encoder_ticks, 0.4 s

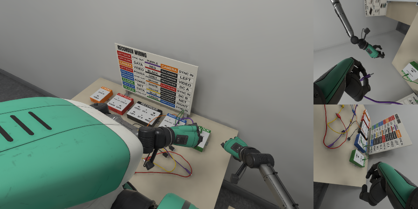R joints 64 79 -75 110 85 -34 -47, 506 -298 183, 43 -19 -88, 40 91 0, 10, tips 17 29 107, 18 65 108, 7 44 74, -10 40 66, -22 40 59. L joints 68 13 -72 129 13 -87 -10, 394 -121 367, 88 10 -47, -11 99 1, 0, tips 17 -36 105, 19 -55 108, 7 -45 63, -10 -43 56, -22 -42 51. Torso joints 319. Base. Camera -27 -218 917, 61 36 -70, 50 -87 -1
2780,2950,1195,3300,3014,1657,1510,10,17,29,107,18,65,108,7,44,74,-10,40,66,-22,40,59,2817,2194,1228,3518,2195,1062,1929,0,17,-36,105,19,-55,108,7,-45,63,-10,-43,56,-22,-42,51,319,0,0,2048

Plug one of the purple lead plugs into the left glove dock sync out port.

2781,2951,1196,3300,3015,1656,1509,10,17,29,106,17,65,108,7,44,74,-10,40,66,-21,40,58,2913,2221,1247,3560,2177,1116,1846,0,19,-46,101,21,-45,102,7,-45,63,-10,-43,56,-21,-41,51,318,0,0,2048
